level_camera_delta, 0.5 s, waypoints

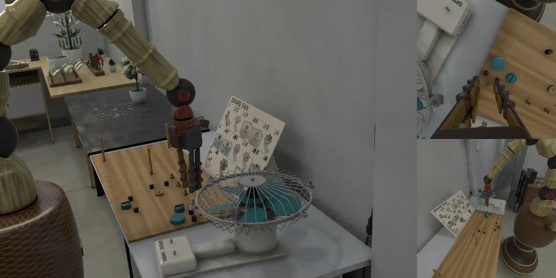R -107 610 1346, 0 100 0, -75 0 66, 28. Base. Camera 1476, -3 33 94, 100 8 0

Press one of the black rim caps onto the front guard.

R496567503500514499500 B500500500
